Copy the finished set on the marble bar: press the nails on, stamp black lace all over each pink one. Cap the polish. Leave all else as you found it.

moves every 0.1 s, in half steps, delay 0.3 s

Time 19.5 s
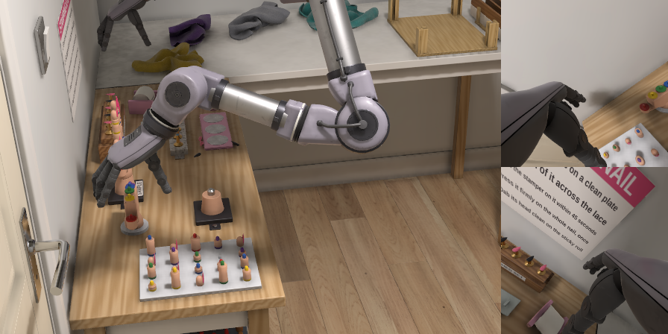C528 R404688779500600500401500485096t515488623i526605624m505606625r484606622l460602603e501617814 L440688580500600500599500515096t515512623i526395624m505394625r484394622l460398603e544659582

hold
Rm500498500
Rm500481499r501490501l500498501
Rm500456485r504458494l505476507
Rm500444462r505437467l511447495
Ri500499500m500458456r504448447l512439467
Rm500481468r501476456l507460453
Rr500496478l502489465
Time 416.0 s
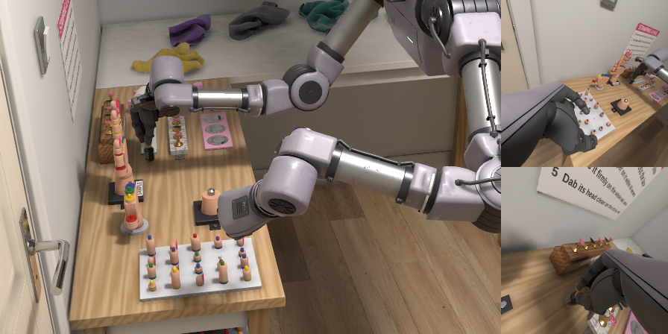C528 R425721703498600502438498578005t515535624i521554625m505558625r488543556l472540551e522685689 L494691564518569570598484490023t515480625i523427625m505457574r489460566l473462559e592665528

Rt500499500i500501500m500500499
Ri500501500m500501500
Rt500498500i500503500m500503500
Rt500494500i501510500m500507500r500499503l500499502
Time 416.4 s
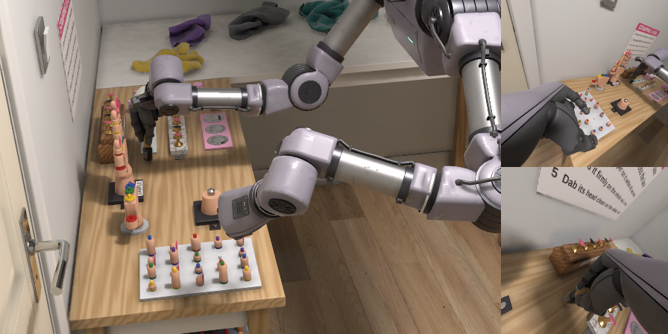C528 R425721703499600502438498578009t515533624i521555625m505559625r488543556l472540551e521685690 L494691564518569570598484490023t515480625i523427625m505457574r489460566l473462559e592665528

Rt500491500i501513500m500510500r500498506l500499504
Rt500494500m500507500r500497507l500499504
Rr500498506l500499505
Rr500499504l500499504
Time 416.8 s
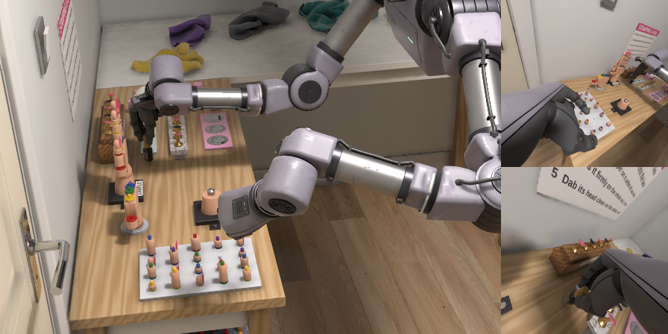C528 R425721703498600502438498578018t515529624i522561625m505564625r488543557l472539552e521685690 L494691564518569570598484490023t515480625i523427625m505457574r489460566l473462559e592664528

R502498499r500500503l500499504
R502484499
R503464501500498500500t500498500i500502500m500502500
R503444498500484500500
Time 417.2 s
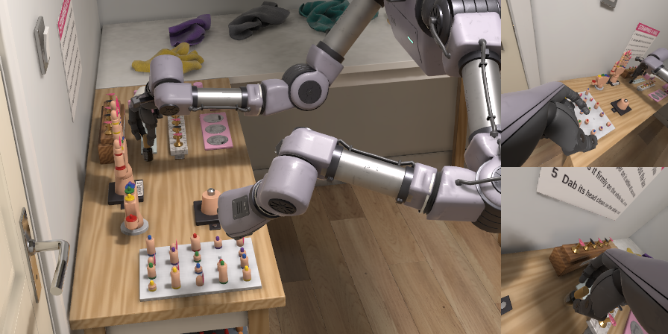C528 R425721703498600502438498578030t515525624i522569625m505569625r489540565l473538558e522685690 L494691564518569570598484490023t515480625i523427625m505457574r489460566l473462559e592665528

R505430493500464500500
R505416485500440500500
R503404482500424500500
R502394480500414500500
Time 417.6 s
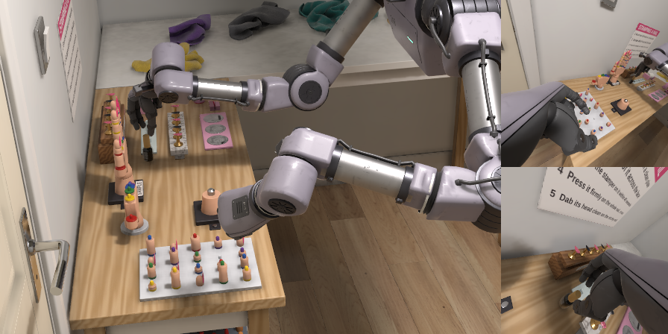C528 R425712702498600501431498573033t514523624i523571625m505571625r489540566l473538559e522685689 L494691564518569570598484490023t515480625i523427625m505457574r489460566l473462559e592665528

R502392480500412500500
R504394479500412500500
R506402474500412500500
R507424457499412498500
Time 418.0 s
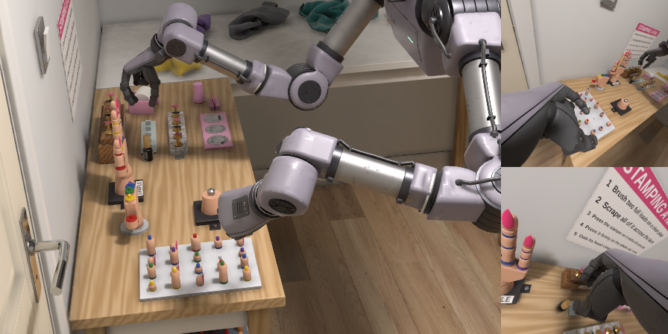C528 R426692698497600500404497526033t514523624i523571625m505571625r489540566l473538559e521685691 L494691564518569570598484490023t515480625i523427625m505457574r489460566l473462559e592665528

R512444436499408498500
R516472415499410498500
R519492401499412498500
R519502392499412498500
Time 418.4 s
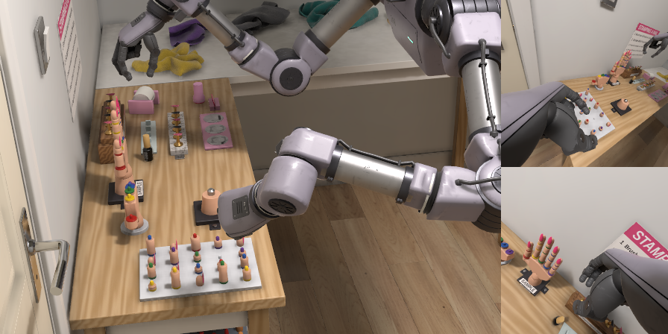C528 R428673691497600499407497463033t514523624i523571625m505571625r489540566l473538559e512679697 L494691564518569570598485490023t515480625i523427625m505457574r489460566l473462559e592664528

R518506395497414499500
R516516403497418499500
R515528418499426498500
R512530440499444498500
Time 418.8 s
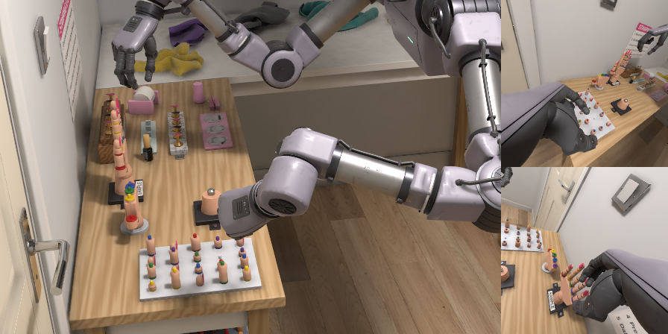C528 R432671671498600498448498415033t514523624i523571625m505571625r489540566l473538559e507672693 L494691564518569570598484490023t515480625i523427625m505457574r489460566l473462559e592665528

R508524461499462498500
R503514482499482498500
hold
R500502500500500500500
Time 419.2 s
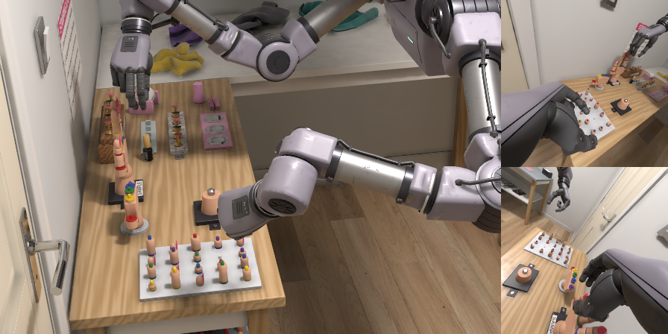C528 R435676655499600497493497400033t514523624i523571625m505571625r489540566l473538559e504666687 L494691564518569570598484490023t515480625i523427625m505457574r489460566l473462559e592665528

R501500502
hold
hold
hold
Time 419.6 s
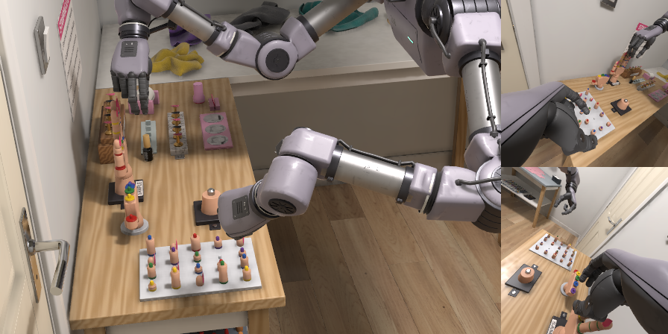C528 R435677654500600497498497400033t514523624i523571625m505571625r489540566l473538559e504664686 L494691564518569570598484490023t515480625i523427625m505457574r489460566l473462559e592665528

B499498501
B498492504
B496483508
B493473512
B491464516
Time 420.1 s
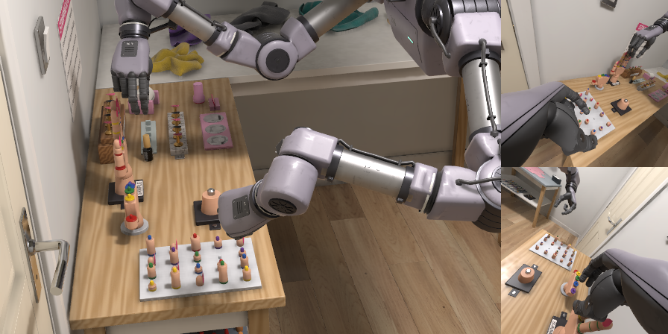C528 R435677654500600497498497400033t514523624i523571625m505571625r489540566l473538559e504664686 L495691564518569570598484490023t515480625i523427625m505457574r489460566l473462559e592665528

R501500502 B489456520
B487449523
B486444525
B485439528
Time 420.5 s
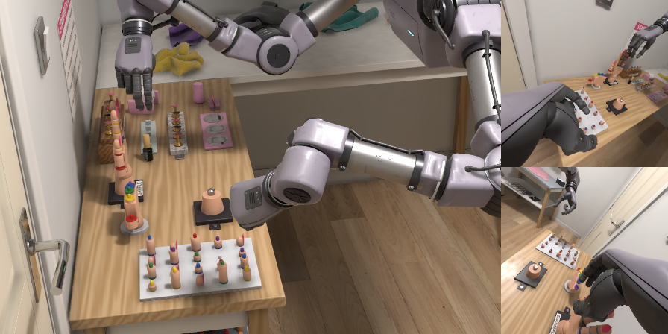C528 R437677660500600497502497400033t514523624i523571625m505571625r489540566l473538559e504664693 L499691573515569571599484494023t515480625i523427625m505457574r489460566l473462559e597664539

B484434530
B484432531
B483430532
B484431531
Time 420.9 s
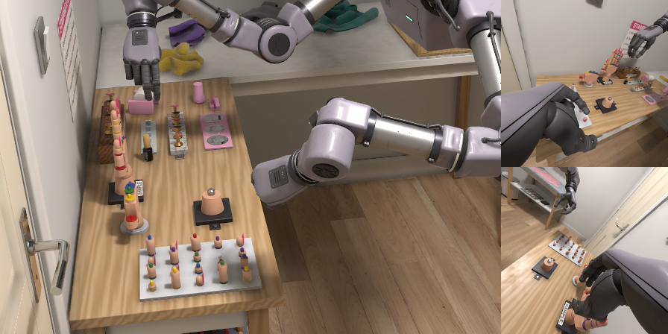C528 R439677673500600497510497401033t514523624i523571625m505571625r489540566l473538559e503664711 L508691591509569572599485502023t515480625i523427625m505457574r489460566l473462559e608664563

B484432531
B484435530
B485439528
B486444525
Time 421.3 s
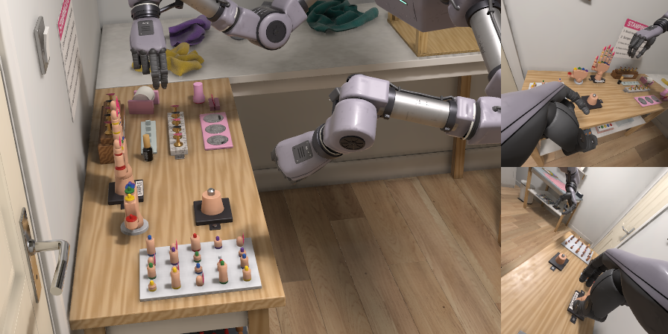C528 R440677690501600497519497402033t514523624i523571625m505571625r489540566l473538559e501664732 L516691614503569572598485511023t515480625i523427625m505457574r489460566l473462559e618664595

B488450523
B489457520
B491465516
B493475511
